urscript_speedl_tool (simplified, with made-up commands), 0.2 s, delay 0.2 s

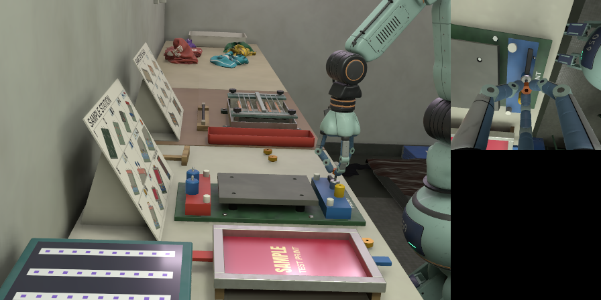R 295 468 1376, 1 100 0, 94 -1 -34, 12, tips 0 -12 145, 12 7 145, -13 7 146. Base. Camera 561, 1 30 95, 100 -5 0

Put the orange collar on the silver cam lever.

speedl(in_tool([0.000, 0.000, 0.015, 0.00, 0.00, 0.00]), a=5)
rq_move(255)
set_thumb([0.000, 0.000, 0.000])
set_index([0.000, 0.000, 0.000])
set_middle([0.000, 0.000, 0.000])
set_base([0.000, 0.000, 0.00])
